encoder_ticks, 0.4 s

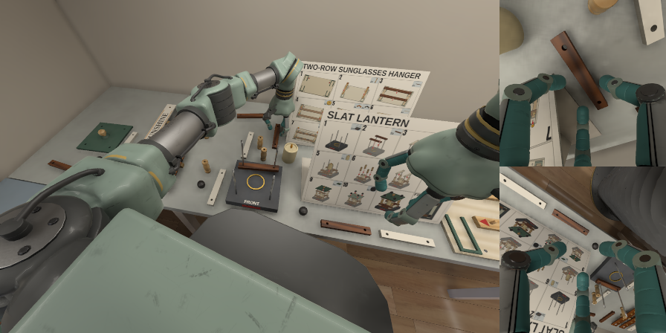R joints 104 39 -75 133 -109 124 127, 331 -151 1070, 0 0 -100, -30 96 0, 48, tips 0 -32 147, 28 16 147, -28 16 147. L joints 79 12 -76 41 -140 107 98, 662 159 851, 0 0 -100, -24 97 0, 49, tips 0 32 146, 28 -16 146, -28 -16 146. Torso joints 346. Base. Head 24 54. Camera 93 30 1371, 53 24 -81, 41 -91 0
3231,2492,1195,3556,811,3454,3491,48,0,-32,147,28,16,147,-28,16,147,2941,2186,1180,2518,455,3269,3158,49,0,32,146,28,-16,146,-28,-16,146,346,0,0,2048,2326,2662

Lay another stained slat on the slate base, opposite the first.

3229,2492,1194,3558,809,3453,3492,48,0,-33,147,28,16,147,-28,16,147,2905,2169,1189,2484,454,3217,3163,46,0,31,147,27,-15,147,-27,-16,147,347,0,0,2048,2326,2662
